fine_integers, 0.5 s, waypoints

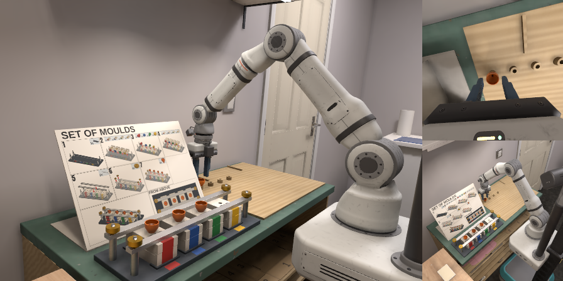R 626 13 945, 0 0 -100, -10 -100 0, 41. Base. Camera -123 848 1286, 64 -75 -18, -75 -66 6
62554,1317,94543,-31350,1559,14,4118,0,0,0

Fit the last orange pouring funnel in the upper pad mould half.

62450,1333,92223,-31351,1558,28,4118,-13,3,-1
